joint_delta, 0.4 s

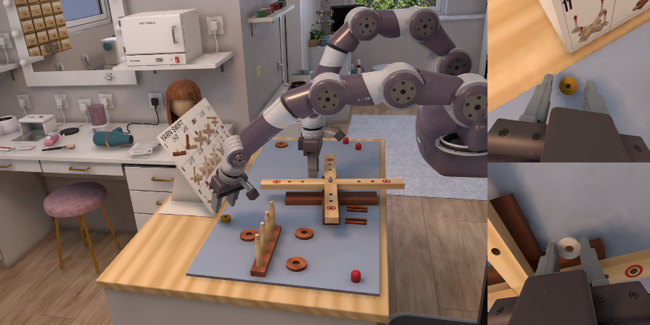R joints -17 38 34 81 0 26 17, 456 -66 74, 0 0 -100, 0 -100 0, 32. L joints 6 76 7 46 34 36 -70, 689 178 71, 36 -29 -89, -64 -77 0, 45. Torso joints 782. Base. Camera 269 1273 703, 28 -88 -40, -96 -26 -8

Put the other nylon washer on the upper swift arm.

R416395495575501539584490 L500501500499499500501500 B500500500
